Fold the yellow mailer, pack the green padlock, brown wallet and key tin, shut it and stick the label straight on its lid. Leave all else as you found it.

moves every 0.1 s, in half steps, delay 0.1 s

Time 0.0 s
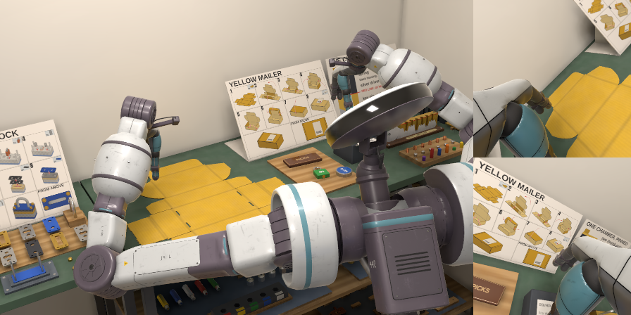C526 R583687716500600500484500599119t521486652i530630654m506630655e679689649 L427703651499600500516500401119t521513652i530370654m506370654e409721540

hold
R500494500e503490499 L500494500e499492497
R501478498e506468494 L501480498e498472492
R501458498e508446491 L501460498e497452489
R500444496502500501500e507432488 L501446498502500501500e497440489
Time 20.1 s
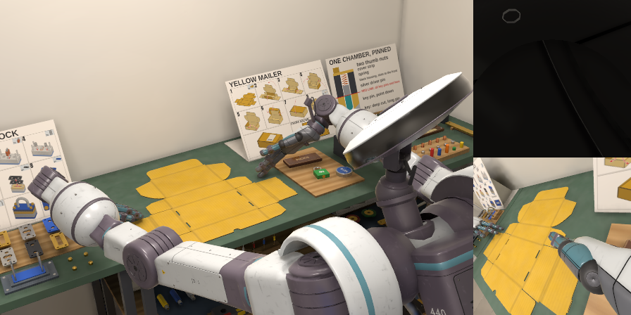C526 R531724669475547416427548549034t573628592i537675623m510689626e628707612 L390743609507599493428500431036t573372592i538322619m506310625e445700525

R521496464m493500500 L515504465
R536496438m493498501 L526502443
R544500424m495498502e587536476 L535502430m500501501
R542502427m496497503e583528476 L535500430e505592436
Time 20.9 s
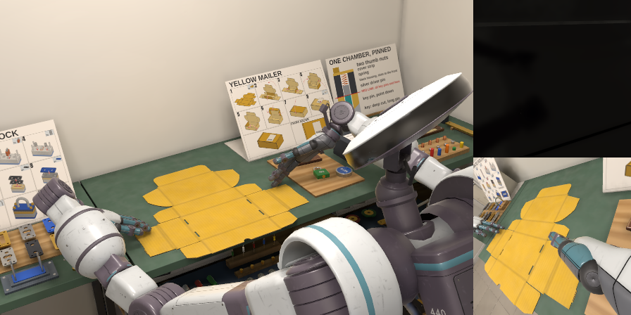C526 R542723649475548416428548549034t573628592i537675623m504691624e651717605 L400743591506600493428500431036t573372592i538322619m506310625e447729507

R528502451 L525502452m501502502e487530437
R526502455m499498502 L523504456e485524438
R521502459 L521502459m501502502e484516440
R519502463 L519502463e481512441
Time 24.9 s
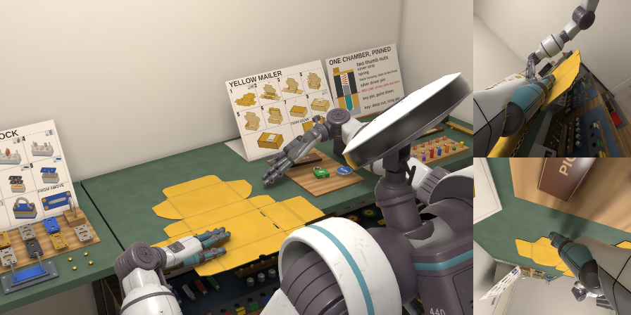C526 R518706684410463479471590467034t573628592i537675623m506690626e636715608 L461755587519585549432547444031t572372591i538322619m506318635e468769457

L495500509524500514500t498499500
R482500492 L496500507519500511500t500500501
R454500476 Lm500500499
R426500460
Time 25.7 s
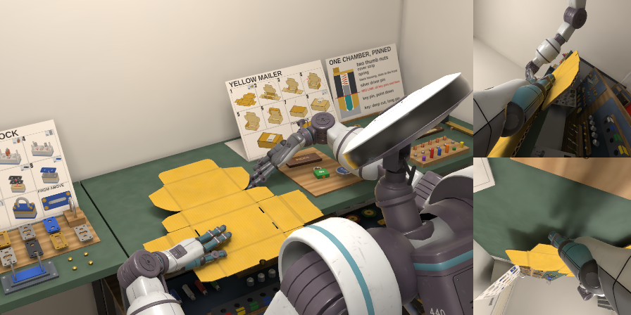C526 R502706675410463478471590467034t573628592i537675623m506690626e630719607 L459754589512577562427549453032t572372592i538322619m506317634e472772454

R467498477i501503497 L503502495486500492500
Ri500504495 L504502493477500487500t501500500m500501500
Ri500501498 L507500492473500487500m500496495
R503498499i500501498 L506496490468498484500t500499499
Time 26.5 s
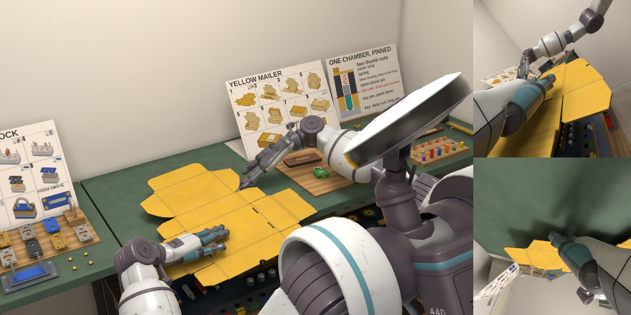C526 R494706670410463479471590467035t573628592i538677619m506690626e628719607 L462754585525590535438543434034t574372592i538322619m506313630e465766459

L503530486476490486500t499500500m499498496
R508490491508496507500 L502536488483492493500
R520474470521488519500m499498502 L501528494m496501500
R532460452534482529500m499497503 Lm495505505
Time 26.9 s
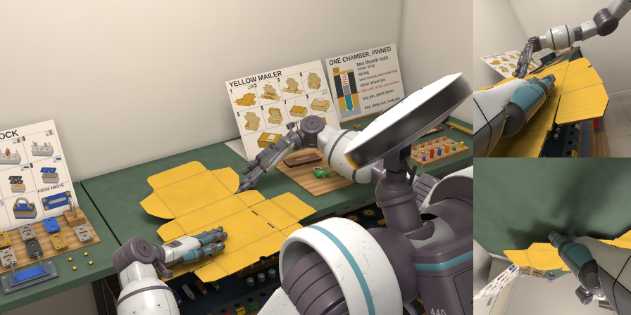C526 R495705670410462477470590469036t573628592i538677619m507692623e628720606 L463756581533592523447538424038t573372592i538322618m510306620e463766458

R537458443539480532500m498496504 Li499502502m494505505
R538464441539480532500i500500501m497495505 Lm493506505
R537472440539480532500i500501500m496496505 Li499502502m492507506
R537480439540478530500i500500501m494496505 Li499502503
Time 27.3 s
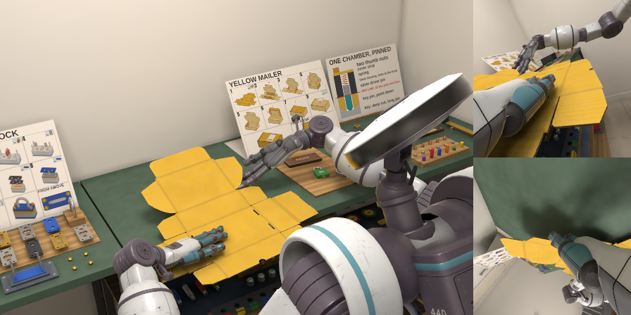C526 R503698658423455456455589489036t573628592i538677619m510691623e633726603 L464757581534591524447539425040t573372592i538322618m511303617e464766457

R537486439541478528500m493496505e519522483 Lm491511512
R538490437541478528500m493495506e521520484 Li499504505m490515516
R537498436540480527500m493495506 Lm489512515
R535506435541480526500m493495506 Lm488512515
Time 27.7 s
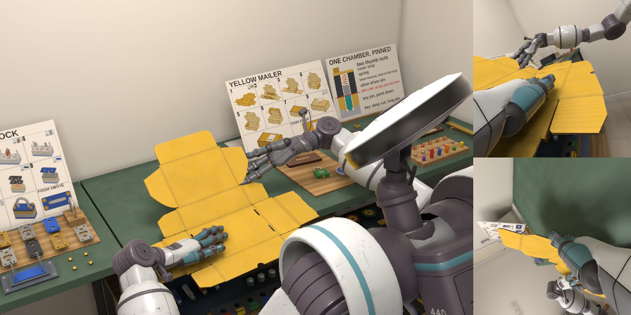C526 R511694645438459433439579509036t573628592i538678619m508691624e638730600 L464757581534591524446540426039t573372592i538321618m511304615e464766457

R535512435543480525500i500499501 Lm488512514
R535516435544480523500m496494507 Li499503504m489512513
R536524438545480521500m499494507 Li499504504m490512513
R534530441546480520500i500500499 Lm491512513
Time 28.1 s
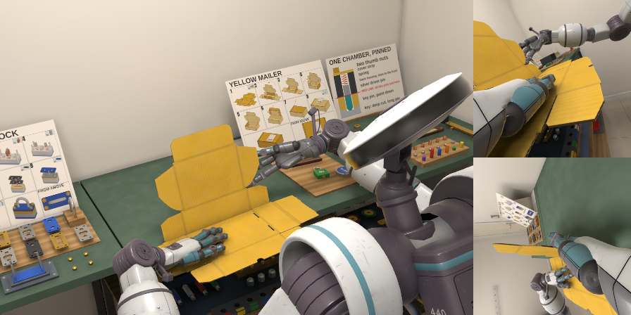C526 R520697632452475416426563524036t573628592i538677620m502691624e643735596 L463757581534591524446539425037t573372592i537322619m506307620e464766457

R533538443547480518500 Lm492512513
R531544446548478516500m502495505 Li500503503m493512513
R529552450549478512500m503496504 Li500503504m493512513
R525558457546478508500m503496504 Lm494512513
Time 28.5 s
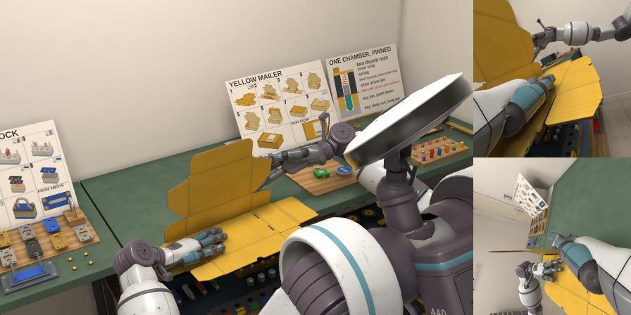C526 R527704620465502406416543533034t573628592i538677619m503689627e648738593 L463757581534591524447539425036t573372592i537323620m504309622e464766457

R520558461540482502500e525498493 Li500502503
R514548471528486500500m499498502
Lm495513514
R500510500502496497500 Li500502502
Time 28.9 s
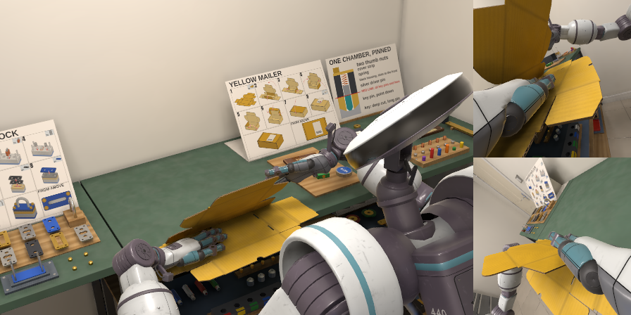C526 R532716612475528407411530534033t573628592i538677619m508687629e653739590 L463757581534591524447540425036t573372592i537323620m505309623e464766457

Rm497499501 Li501501501m495514515
R487488518490502497500m496500500 Lm495514515
R471460546478506499500
R458444570466512495500m496501499 Lm496514514
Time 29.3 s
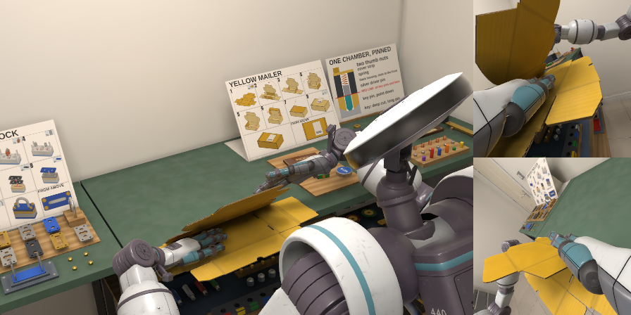C526 R532716613475528407411531533033t573628592i538677619m508687629e653738591 L463756581534591524447540425036t573372592i538323620m505309624e464766457

R449452577459516488500m498501499 Lm496515515
R450468575454520480500m499501499
R453478570453520478500m501502498 L499516502i499501501
R473490572458520476500m502502498 Li499501500
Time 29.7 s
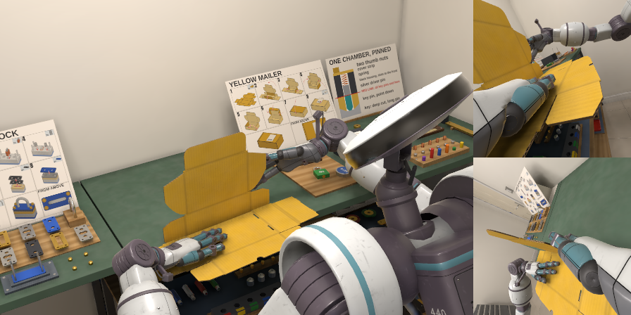C526 R523706626467505406416545532034t573628592i538677619m504688627e641734597 L463757581534591524447540425036t573372592i538323620m506309624e464766457

R499506571468516475500m502501499
R531520571476514477500
R553526565486512480500
R549524547492508486500 Lm495516515
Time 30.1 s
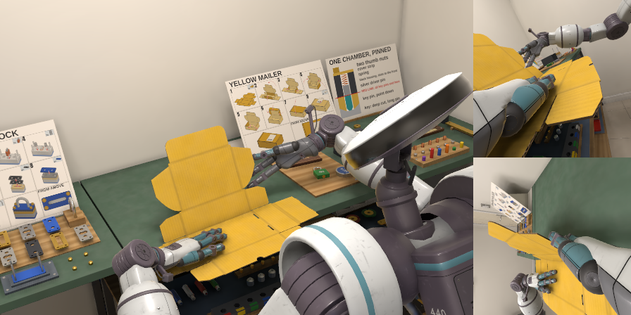C526 R522705640456490411429564527035t573628592i538677619m506690626e639729600 L463757581534591524447540425036t573372592i538324620m506309624e464766457

R527512525498504492500 Li499500501
Lm496517516
hold
Li500499500
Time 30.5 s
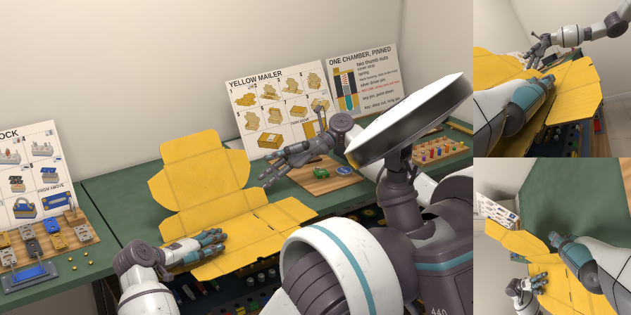C526 R529708646452489413434570528035t573628592i538677619m506690626e642727601 L463756581534591524447540425036t573372592i537323620m506309624e464766457

Lm496518517
hold
R495502504 Li500500499
R495504504 Li500499498m496518518
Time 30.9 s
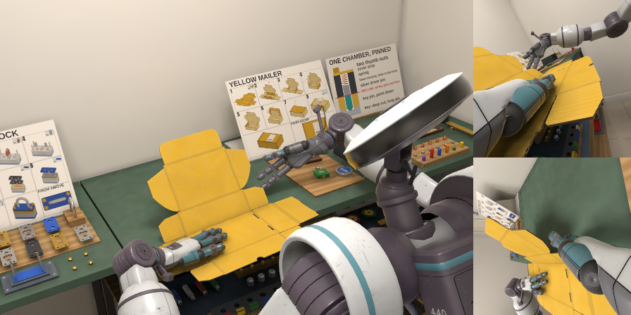C526 R528708646452490413434570528035t573628592i538677619m506690626e642727601 L463756581534591524447540425036t573372592i537322620m506309624e464766457

Li500500499m496519518
hold
Li500501501
Lm496520519
R494502499498500499500
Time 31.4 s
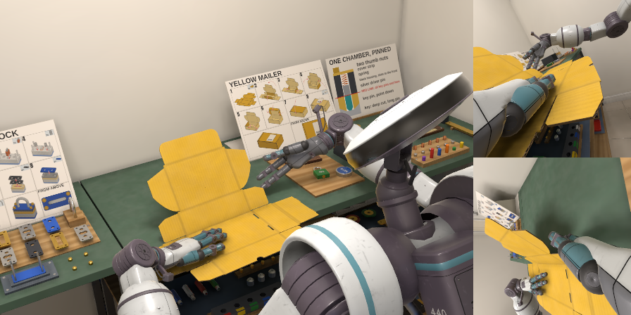C526 R528708647452490413434570528035t573628592i538677619m506690626e642727601 L463756581534591524447540425036t573372592i537323619m506309624e464766457

R470504483493498492500e492494507
R451504461488496484500
R465498436494496483500 Lm496520519
R496492419504496484500
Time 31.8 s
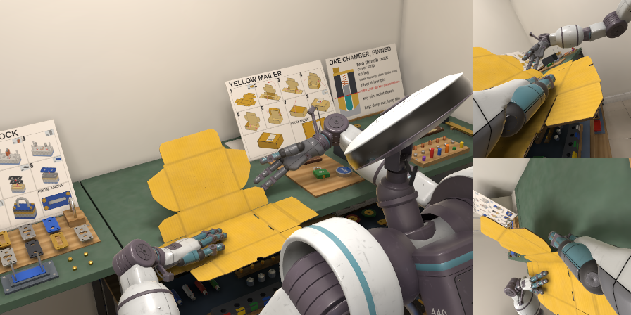C526 R524708643453488412437574524035t573628592i538677619m506690626e640726602 L463756581534591525448540425036t573372592i537323619m506309625e464766457

R509484408518494489500 Lm495521519
R496480403525488493500i500499502 Lm495521520
R468490410531482499500i500499502 Lm495521519
R449504425533476503500
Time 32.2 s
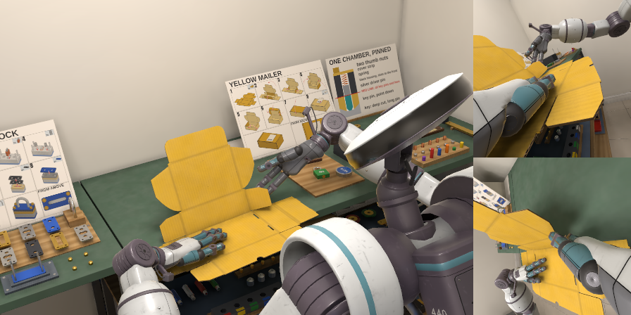C526 R523706625456500410442577528036t573628592i538678618m506691624e647727600 L464756581534591525448540425035t573372592i537323619m506310626e464766457

R438524448532474509500i501499502
R439536470529474514500 Lm496521519
R459534488517482510500
Ri500500499
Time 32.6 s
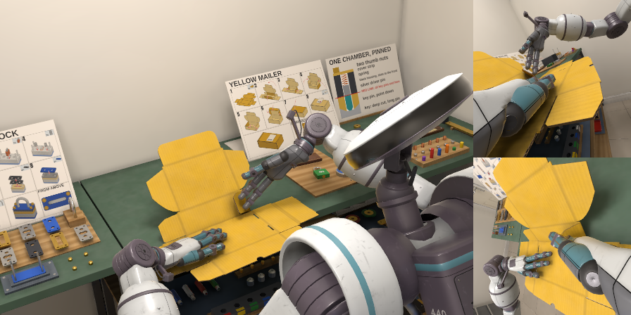C526 R513710613470519406434567535035t573628592i538677620m506690626e639727602 L463756581534591525448540425035t573372592i537323619m506310625e464766457

Ri500500499
R506500501 L497516501
R536492489498502499500 L497500501
R571490476 L497480501m496521518
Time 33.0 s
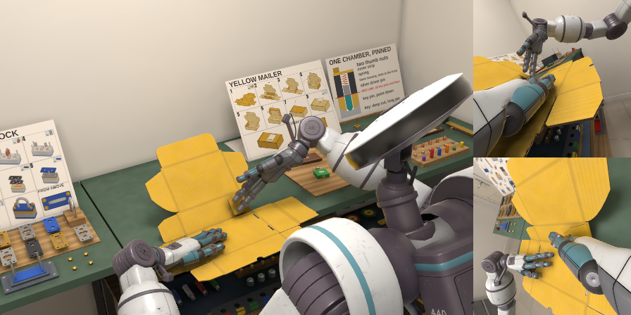C526 R512711612474522406431564534035t573628592i538677619m506689626e636728602 L463756581534591525448540425035t573372592i537323619m506310626e464766457

R602508478511490509500e598504478 L497464501
R617532489526476519500 L501458498487498502500m497516513
R623544499535472527500 L511460493475496491500m499512509
R622542501538472531500 L523464488462492478500m501501501
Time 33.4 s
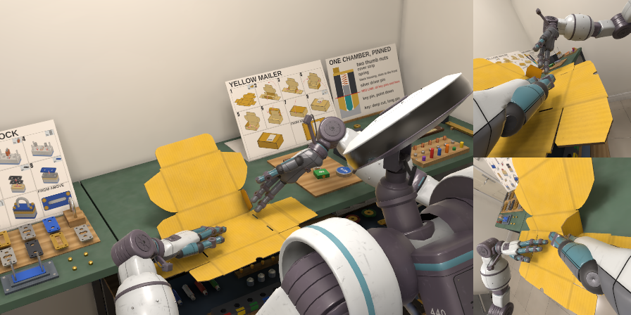C526 R529713609478528407426558535035t573628592i538677619m506689626e653729598 L463750581533592521448537423027t573372592i537323619m503326640e461764459

R618538499540476535500 L532464488451490472500m502489491
R609538491539478536500 L534462489450488471500m503484487e484480539
R592542481539478536500 L533456491451486472500m503487488
R570546471538480534500 L533456494453484473500m502491491
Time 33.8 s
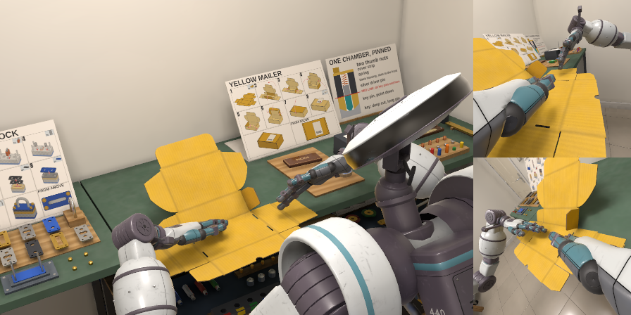C526 R553722608484549414410529533035t573628592i538677619m506689626e673731588 L469742578548588498458521412030t573372592i537323619m504320635e456759466

R551548463540480535500 L531452499452484475500m501494494e475472532
R542550459540482535500 L531458502451484477500e461460519
R533550459541484533500 L528476504455484481500e466466511
R527550460541486533500 L522502506465486485500e486486504
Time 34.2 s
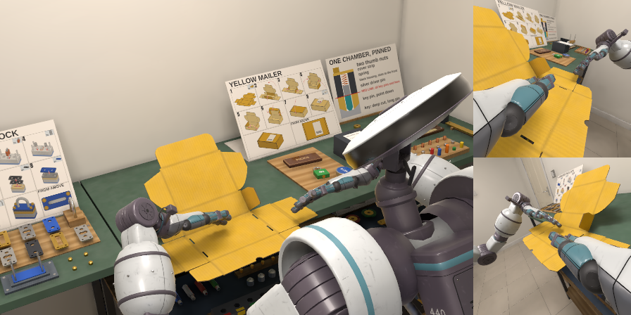C526 R564732602480567428403497524035t573628592i538677619m506689626e687736574 L476732576564574477470496405035t573372591i537323619m506310626e452754472

R523550460544488532500 L514530503480490491500e506508497
R515548462544488532500 L505544503493496496500
R503548463544490532500 L501534498
R487554463544492532500 L501522498
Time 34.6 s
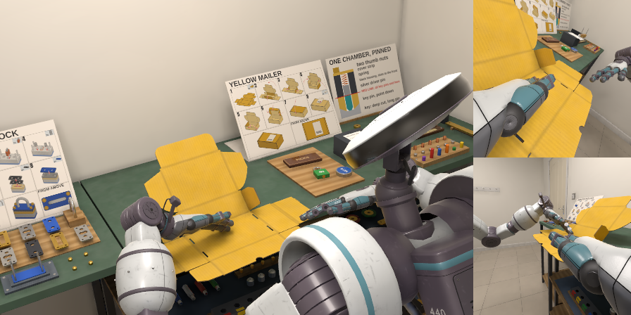C526 R568742595469580449405470511035t573628592i538677619m506689626e695743559 L480735576570565471476483404036t573372591i537323619m512309624e451753471

R461562459544492532500 Lm494502503
R436568454541494533500 Lm493503504
R416572454537496533500 Lm492503504
R407574454533498531500 Lm490504505
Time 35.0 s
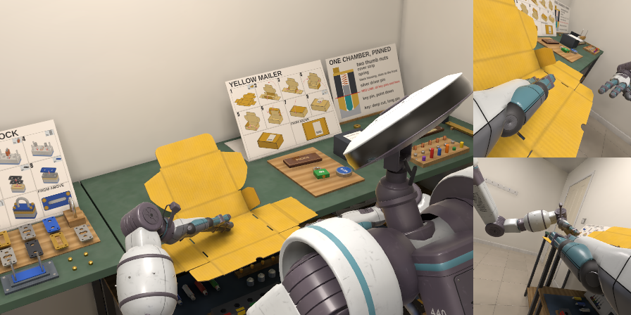C526 R561754588452583472415448493035t573628592i538677619m506689626e693755542 L480737576571565473476486404037t573372591i537323619m514308622e452754469

R402574453523500525500 Lm489504505
R406570455511502518500 Lm488505506
R438546471503502511500 Lm487506506
Lm486506506
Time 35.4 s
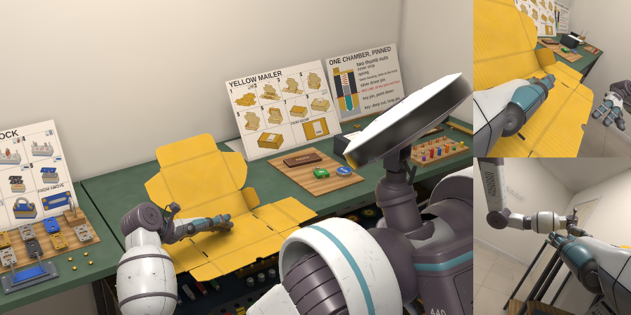C526 R542768579438577485425436483035t573628592i538677619m506689626e679769529 L480736576571566473476486404036t573372591i537323619m513308623e452754469

R499502502 Lm486506507
L502510501m485506507
Lm484507507
R482500508 Lm483507507
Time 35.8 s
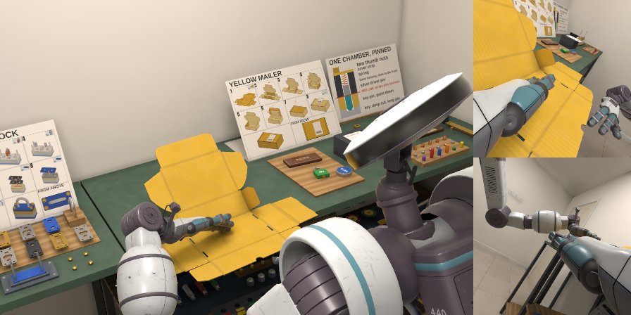C526 R538770577436576486426434483035t573628592i538677619m506689626e677771526 L480736576571566473476487404036t573372591i537323619m511309624e452755470

R450498522 Lm483508507
R444474533502498492500 Lm482508507
R470434536505494480500 Lm483508508
R499402538509490468500e485452632 Lm483509508
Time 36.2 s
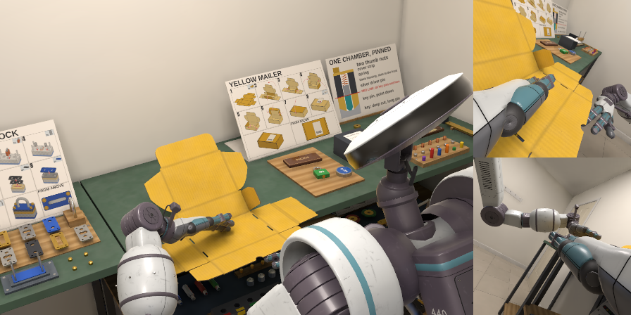C526 R531769580437577485425436483035t573628592i538677619m506689627e671772533 L480736577570566474475488404036t573372591i537323619m509309624e452755470

R506394542509492464500e465448637 Lm482509508
R497400549508494461500m499502498e448444639
R483412562508496461500m498502497e436436641 Lm481510509
R473426572510498462500e425428635 Lm481510510
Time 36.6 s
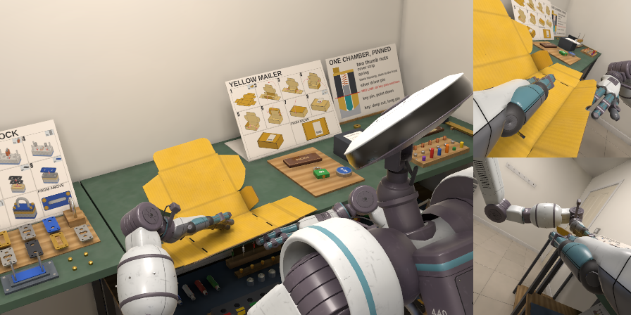C526 R532751588457590488414456475034t573628592i538677619m507688627e665763558 L480735577570567475476490404036t573372591i537323619m509309623e452755469

R466456580508500466500m497503496 Lm481511510
R463480576507502472500m495505495 Lm481512511
R469500563504504477500m494506493
R480508544504504481500m493504495 Lm486514514
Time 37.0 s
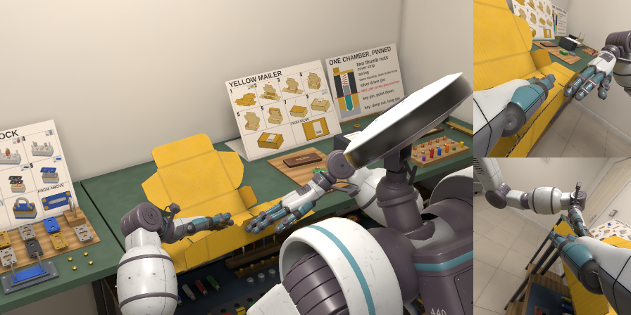C526 R528741602480598494407479470034t573628592i538677619m512688627e651750581 L480736577570566475476489404037t573372591i537323619m503307622e452755470

R489510524m492502497 Lm487515514
Rm491501499 Lm487515515
Rm490501499 Lm488515515
R502502497499506502500m489500500 Lm488516515
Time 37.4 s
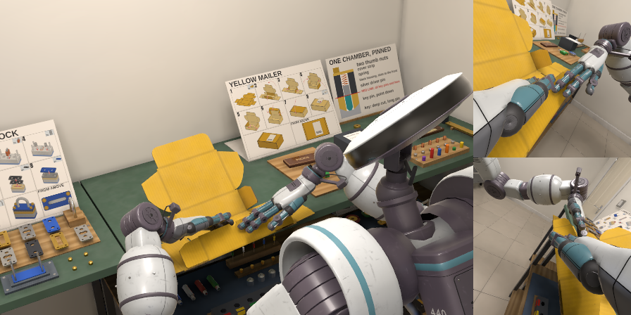C526 R526742608487599496406487469036t573628592i538677619m511692622e646747586 L480736577570567475476489404037t573372591i537323619m503308622e452755470

R516498468495506513500m489499502 Lm489515514
R533498438489504524500m490498503 Lm489515515
R549514422481506529500m494497504 Lm489517516
R559526425474508522500m497498502 Lm489517516
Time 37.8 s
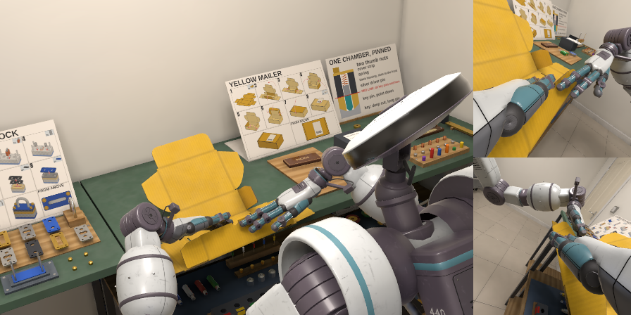C526 R528741602478597493407477471037t573628592i538677619m501693621e652751580 L479736577571566475476489403036t573372591i537323619m505308623e452755470

R565522447462510501500m498498502 Lm490517516
R567500472455510481500m504500499e548494481 Lm490517516
R566484489450512471500m507502497 Lm490517516
R566478494452514468500m507502497
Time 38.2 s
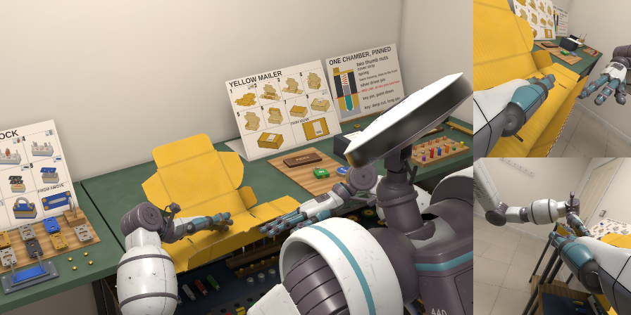C526 R540743589473593474407468483034t573628592i538677619m499688628e666755568 L479736577571567475477489403036t573372591i537323619m505309625e452755469

R562474496453516466500 Lm490517516
R556470500455516465500 Lm489518516
R546466504455518465500 Lm490518516
R541464505458520464500
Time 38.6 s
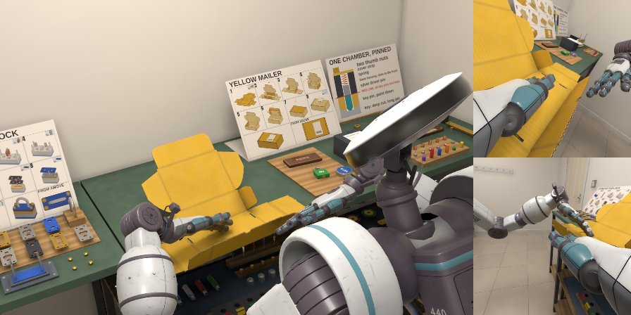C526 R553738587488584448401487501034t573628592i538677619m506687630e673749572 L479736577571566476477489403036t573372591i537323619m506310625e452755469

R535464506460520465500
R530462508463522465500
R525462512464524463500m500504496
R520464514466524467500
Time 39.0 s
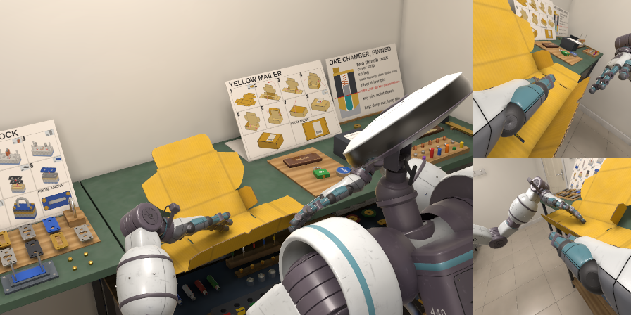C526 R561730587497568427402513516034t573628592i538677619m506687630e677742576 L479736577571566476477489403035t573372591i537323619m507311626e452755469

R512478511480514479500m500504495 Lm489516514
hold
Rm501500500
R498502499500500500500
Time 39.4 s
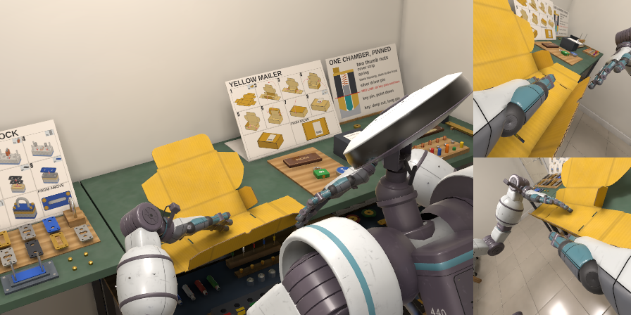C526 R564724589499557418408531523036t573628592i538677619m506691625e679737580 L479736577571567476477489403035t573372591i537323619m507311626e452755469

Rm500499501
R492510523505494503500
R476524558514482508500
R452518576512484507500
